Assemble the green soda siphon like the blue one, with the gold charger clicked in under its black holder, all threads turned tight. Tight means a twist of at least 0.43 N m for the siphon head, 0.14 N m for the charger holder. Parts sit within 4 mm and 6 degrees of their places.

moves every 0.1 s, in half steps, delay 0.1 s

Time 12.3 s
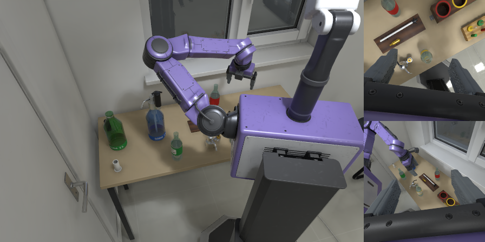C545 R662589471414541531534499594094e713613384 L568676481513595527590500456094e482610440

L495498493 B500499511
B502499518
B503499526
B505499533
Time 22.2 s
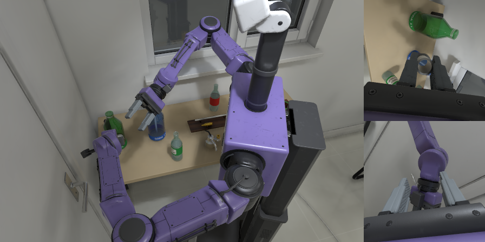C545 R460654399453520414444418512056e532627515 L436688410485564575470425559026e480644293

L576382384557464415500
L573380384551470418500
L565386391541480428500
L554398402534486440500
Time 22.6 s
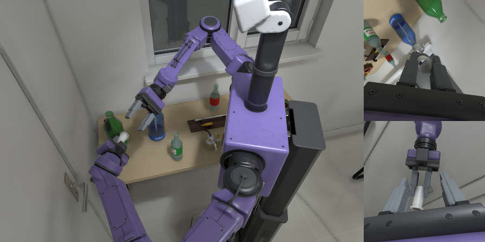C545 R461654399453520414444418512056e532627515 L447669391494545589429435528026e499647274

L538420426523492457500
L525442449515496471500
L515466471
hold
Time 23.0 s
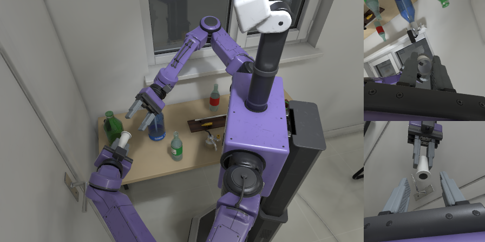C545 R461654399453520414444418512056e532627515 L452658381499536593417448519026e509646268

L502494497502500497500
hold
L500500500
hold
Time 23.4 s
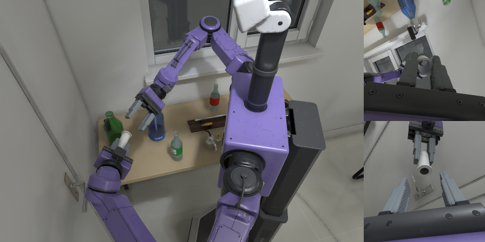C545 R460654399453520414444418512056e532627515 L452657380499535594416449518026e510646267

R496502492
R489506479
R481508462497500500500
R473512451
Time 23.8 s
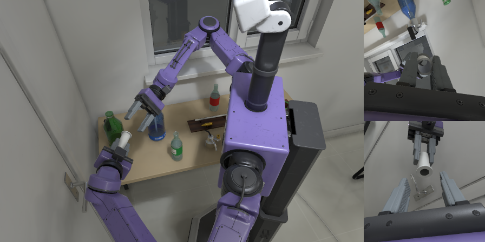C545 R459654395453519414444418512056e529627513 L453657380499535594416449518026e510646267

R471510449
R476510456500502500500
R485506470
hold
